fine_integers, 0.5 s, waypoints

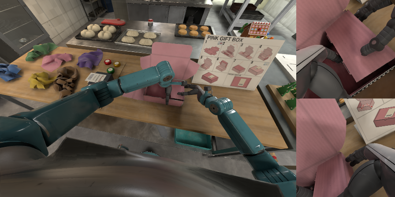R 538 -120 65, 25 87 -42, 88 -38 -27, 96, tips 18 -6 123, 22 106 124, 4 106 126. L 477 -35 43, -37 -14 -92, -93 -1 38, 96, tips 16 9 123, 21 -106 124, 9 -118 123. Base. Camera 122 13 541, 54 11 -83, 19 -98 0
53790,-12040,6518,-18912,-10243,-9577,9600,1776,-623,12298,2151,10553,12421,373,10586,12564,47658,-3479,4274,19857,-19194,-2413,9600,1589,868,12266,2108,-10583,12399,875,-11840,12294,0,0,0

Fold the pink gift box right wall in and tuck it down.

53648,-12072,6257,-18932,-10361,-9525,9600,1090,-745,12262,2046,10569,12415,381,10524,12557,48994,-2907,5647,21520,-20444,794,9600,1490,1197,12237,2084,-10603,12335,454,-10876,12522,-8,10,1
